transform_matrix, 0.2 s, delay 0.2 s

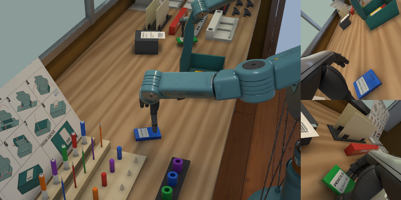R 628 -449 36, 2 -3 -100, 51 -86 4, 43, tips 15 8 124, 21 67 125, 4 66 125. L 582 331 96, 2 -3 -100, -50 87 -3, 96, tips 16 21 118, 21 -114 119, 4 -115 120. Base. Camera 274 1373 879, 24 -80 -55, -96 -29 1
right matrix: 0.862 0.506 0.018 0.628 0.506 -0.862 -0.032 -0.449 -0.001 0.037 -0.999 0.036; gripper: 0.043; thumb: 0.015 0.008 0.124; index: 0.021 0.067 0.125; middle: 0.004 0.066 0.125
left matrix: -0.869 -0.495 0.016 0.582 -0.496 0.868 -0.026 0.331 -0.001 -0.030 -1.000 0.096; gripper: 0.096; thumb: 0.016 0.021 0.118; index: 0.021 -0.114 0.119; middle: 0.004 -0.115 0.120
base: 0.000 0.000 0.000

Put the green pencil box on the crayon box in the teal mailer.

right matrix: 0.827 0.562 0.023 0.611 0.563 -0.826 -0.032 -0.430 0.001 0.039 -0.999 0.100; gripper: 0.028; thumb: 0.015 0.021 0.123; index: 0.020 0.060 0.124; middle: 0.004 0.063 0.124
left matrix: -0.868 -0.496 0.016 0.582 -0.496 0.868 -0.026 0.331 -0.001 -0.030 -1.000 0.096; index: 0.021 -0.114 0.120; middle: 0.004 -0.116 0.120
